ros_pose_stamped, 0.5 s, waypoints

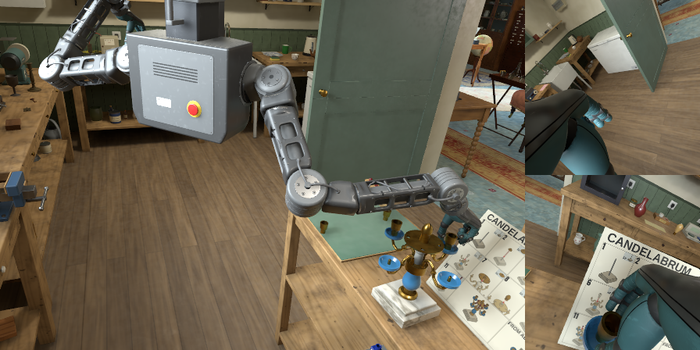R 101 -798 228, 10 11 -99, 55 -84 -4, 43, tips 15 17 125, 23 76 126, 6 76 125, -10 40 65. L 325 501 572, 0 0 -100, -100 0 0, 96, tips 15 12 123, 21 -106 124, 4 -106 125, -13 -107 122. Base. Camera -964 -666 861, 81 36 -46, 43 -90 6
right_pose: {position: {x: 0.1015, y: -0.7980, z: 0.2275}, orientation: {x: -0.956, y: -0.282, z: -0.066, w: 0.040}}
right_gripper: {position: 0.0434}
right_thumb: {thumb_x: 0.0154, thumb_y: 0.0174, thumb_z: 0.1245}
right_index: {index_x: 0.0234, index_y: 0.0761, index_z: 0.1257}
right_middle: {middle_x: 0.0059, middle_y: 0.0756, middle_z: 0.1249}
right_ring: {ring_x: -0.0099, ring_y: 0.0404, ring_z: 0.0650}
left_pose: {position: {x: 0.3249, y: 0.5010, z: 0.5717}, orientation: {x: -0.707, y: 0.707, z: 0.000, w: 0.000}}
left_gripper: {position: 0.0960}
left_thumb: {thumb_x: 0.0150, thumb_y: 0.0120, thumb_z: 0.1231}
left_index: {index_x: 0.0211, index_y: -0.1057, index_z: 0.1242}
left_middle: {middle_x: 0.0040, middle_y: -0.1062, middle_z: 0.1253}
left_ring: {ring_x: -0.0126, ring_y: -0.1069, ring_z: 0.1215}
base: {forward: 0.0000, left: 0.0000, turn_left: 0.000}

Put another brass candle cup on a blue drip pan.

right_pose: {position: {x: 0.1143, y: -0.7839, z: 0.2571}, orientation: {x: -0.956, y: -0.283, z: -0.066, w: 0.040}}
right_thumb: {thumb_x: 0.0155, thumb_y: 0.0175, thumb_z: 0.1245}
right_index: {index_x: 0.0233, index_y: 0.0760, index_z: 0.1257}
right_ring: {ring_x: -0.0099, ring_y: 0.0406, ring_z: 0.0650}
left_pose: {position: {x: 0.3248, y: 0.5011, z: 0.5719}, orientation: {x: -0.707, y: 0.707, z: 0.001, w: 0.000}}
base: {forward: 0.0003, left: 0.0002, turn_left: 0.000}
